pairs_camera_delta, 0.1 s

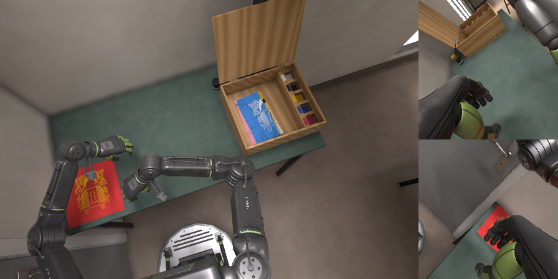R -265 209 1024, 3 31 95, -87 48 -13, 42, tips 15 18 124, 21 75 126, 4 75 125, -13 76 122, -27 78 109. L -351 66 1075, 4 33 94, -88 46 -13, 41, tips 15 -19 124, 21 -75 125, 4 -75 125, -12 -76 121, -27 -78 109. Base. Camera 1194, -3 -32 -95

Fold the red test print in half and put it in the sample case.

R: position x=-6 y=+2 z=+2 rotation rx=+0.0 ry=+0.2 rz=+0.4 grip=+1 thumb thumb_x=+0 thumb_y=+0 thumb_z=+0 index index_x=+0 index_y=+0 index_z=-1 middle middle_x=+0 middle_y=+0 middle_z=+0 ring ring_x=+0 ring_y=+0 ring_z=+0 little little_x=+0 little_y=+0 little_z=+0 | L: position x=-4 y=+1 z=+2 rotation rx=+0.0 ry=+0.2 rz=+0.5 grip=+1 thumb thumb_x=+0 thumb_y=+0 thumb_z=+0 index index_x=+0 index_y=+0 index_z=+0 middle middle_x=+0 middle_y=-1 middle_z=-1 little little_x=+0 little_y=+0 little_z=+0 | base forward=+0 left=+0 turn_left=+0.0
